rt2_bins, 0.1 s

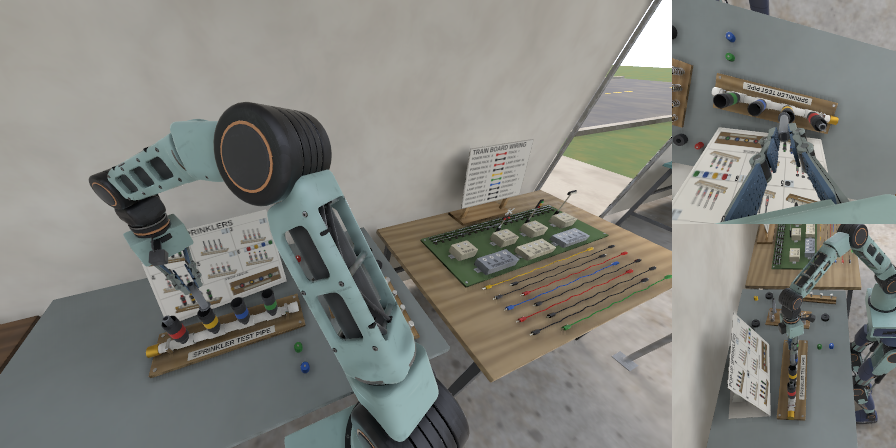R 460 337 280, 0 0 -100, -48 88 0, 18. Base. Camera 1 106 754, 74 -27 -62, -34 -94 0

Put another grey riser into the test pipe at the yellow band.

0 128 131 125 128 128 128 233 128 128 128
